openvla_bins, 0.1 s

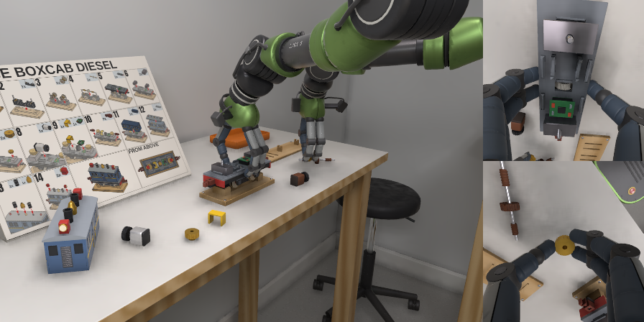R 161 -19 1032, -1 96 27, 18 27 -95, 16, tips 0 -17 145, 12 15 146, -12 16 147. L -6 10 914, 0 95 30, -78 -19 60, 49, tips 0 34 145, 12 -33 146, -12 -33 146. Base. Camera 351, 2 -95 -31

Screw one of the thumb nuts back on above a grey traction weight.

128 128 128 128 128 128 1 128 128 128 128 128 128 128 128 128 128 129 128 128 128 128 70 128 137 132 128 121 130 128 120 131 128 128 128
